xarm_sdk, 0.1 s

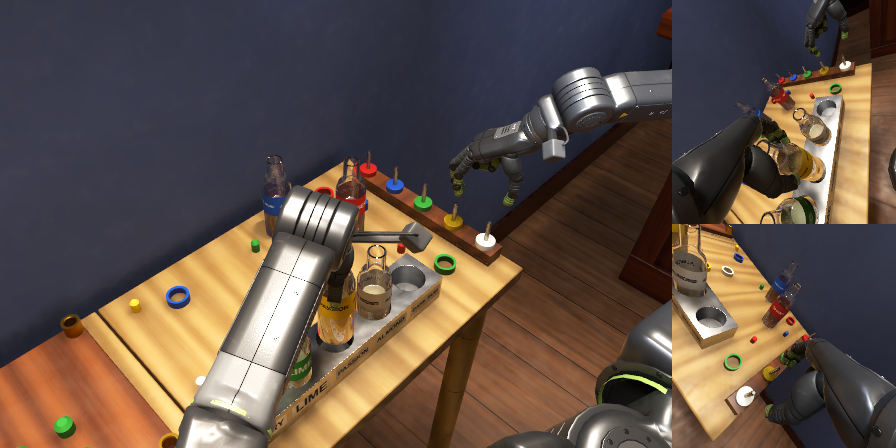R 469 -112 119, 0 0 -100, 84 54 0, 67, tips 15 6 124, 23 88 126, 6 88 126, -10 40 66, -21 39 60. L 409 231 171, -1 0 -100, -80 60 1, 44, tips 16 -16 124, 24 -75 125, 6 -75 126, -10 -42 56, -22 -42 51. Base. Camera -27 530 775, 60 -41 -69, -56 -83 0
right.set_servo_cartesian([469.0, -111.8, 119.3, -179.9, -0.1, 122.7])
right.set_gripper_position(592)
right.move_thumb(15.2, 5.8, 124.5)
right.move_index(23.1, 87.6, 126.0)
right.move_middle(6.2, 87.9, 125.8)
right.move_ring(-9.8, 39.9, 65.8)
right.move_little(-21.1, 38.9, 59.6)
left.set_servo_cartesian([408.5, 230.6, 170.9, 179.6, 0.0, -127.1])
left.set_gripper_position(388)
left.move_thumb(15.7, -16.3, 124.5)
left.move_index(23.6, -75.2, 125.4)
left.move_middle(6.4, -75.1, 125.6)
left.move_ring(-10.5, -42.0, 56.2)
left.move_little(-21.9, -41.8, 50.7)
base.move(0.0, 0.0, 0.0)

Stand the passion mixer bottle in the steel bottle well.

right.set_servo_cartesian([468.8, -111.6, 119.3, -179.9, 0.0, 122.7])
right.set_gripper_position(596)
right.move_thumb(15.2, 6.0, 124.5)
right.move_index(23.1, 86.9, 126.0)
right.move_middle(6.1, 88.1, 125.8)
right.move_ring(-9.8, 39.8, 65.7)
right.move_little(-21.3, 39.4, 59.3)
left.set_servo_cartesian([408.5, 231.4, 169.2, 179.6, 0.0, -127.1])
left.set_gripper_position(256)
left.move_thumb(17.2, -39.5, 119.6)
left.move_index(22.7, -62.8, 123.0)
left.move_middle(5.6, -62.1, 121.7)
left.move_ring(-10.7, -42.2, 56.0)
left.move_little(-21.5, -41.7, 50.6)
base.move(0.1, 0.1, 0.0)
